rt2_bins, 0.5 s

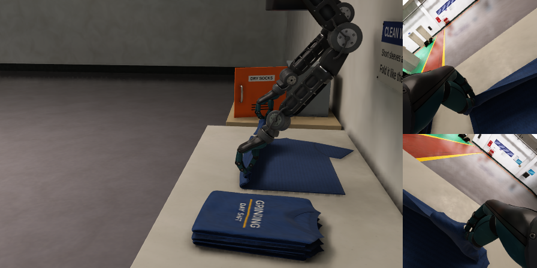R 73 -245 950, 0 0 -100, 100 3 0, 0, tips 16 45 122, 22 58 125, 5 56 124, -12 55 122. L 125 229 866, 0 1 -100, -100 -2 0, 0, tips 16 -44 122, 21 -58 125, 4 -56 123, -12 -54 122. Base. Camera 59 1694 1419, 16 -95 -27, -99 -16 0

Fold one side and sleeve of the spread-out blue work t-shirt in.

0 122 128 125 128 128 128 255 128 128 128 128 128 128 128 128 128 128 128 128 126 128 127 128 128 128 255 128 128 128 128 128 128 128 128 128 128 128 128 128 128 128
